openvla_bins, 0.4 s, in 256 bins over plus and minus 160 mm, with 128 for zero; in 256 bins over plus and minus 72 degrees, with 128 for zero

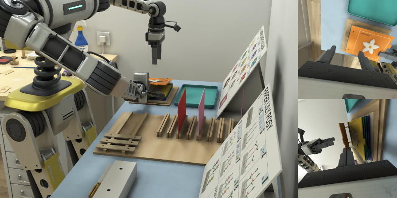R -6 -61 1583, 24 -19 95, -2 98 20, 0. L 33 -171 1696, 1 93 37, -23 36 -90, 70. Base. Camera 585, -1 -93 -36

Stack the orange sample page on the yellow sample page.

128 131 129 128 128 128 1 128 128 128 128 128 128 163 128 128 128
